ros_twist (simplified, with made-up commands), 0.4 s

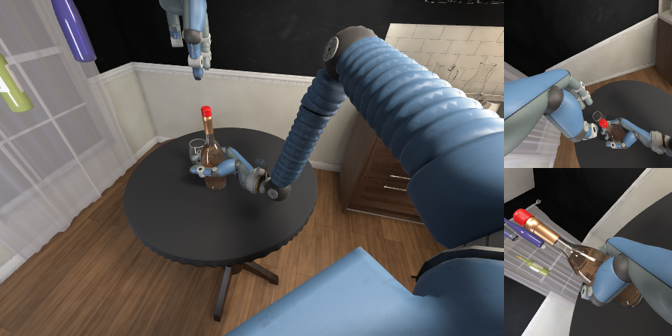R 745 -183 108, 42 90 -9, 91 -42 0, 21, tips 27 50 195, 37 108 197, 8 85 197, -22 96 193. L 714 -236 454, 0 0 -100, -91 41 0, 60, tips 27 -32 197, 42 -118 199, 11 -118 199, -19 -64 106. Camera 97 -47 616, 67 -38 -64, -50 -87 0

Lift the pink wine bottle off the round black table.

right_twist: {linear: {x: 0.001, y: 0.000, z: 0.031}, angular: {x: 0.00, y: 0.00, z: 0.00}}
right_gripper: {position: 0.005}
right_thumb: {thumb_x: 0.000, thumb_y: 0.000, thumb_z: 0.000}
right_index: {index_x: 0.000, index_y: 0.000, index_z: 0.000}
right_middle: {middle_x: 0.000, middle_y: 0.000, middle_z: 0.000}
right_ring: {ring_x: 0.000, ring_y: -0.003, ring_z: 0.000}
left_twist: {linear: {x: 0.001, y: 0.000, z: -0.001}, angular: {x: 0.00, y: 0.00, z: 0.00}}
left_gripper: {position: 0.060}
left_thumb: {thumb_x: 0.000, thumb_y: 0.000, thumb_z: 0.000}
left_index: {index_x: 0.000, index_y: 0.000, index_z: 0.000}
left_middle: {middle_x: 0.000, middle_y: 0.000, middle_z: 0.000}
left_ring: {ring_x: 0.000, ring_y: 0.000, ring_z: 0.000}
